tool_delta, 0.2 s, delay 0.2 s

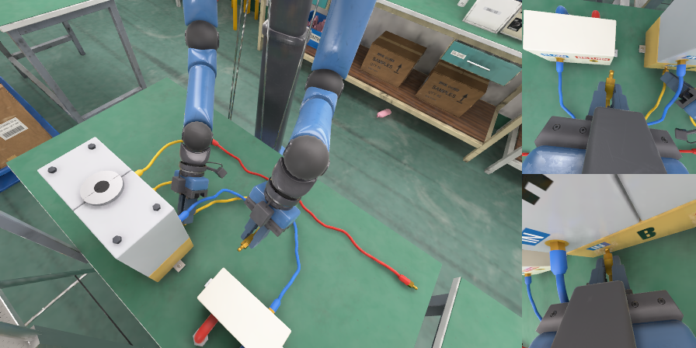R -155 625 253, -14 70 -70, -70 43 57, 15. L 23 508 165, -36 87 -34, -70 -1 72, 15. Base. Camera 663, 7 84 54, 100 -8 0

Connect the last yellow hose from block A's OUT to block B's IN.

R523499515500501500485 L501500501500500500485 B499500500
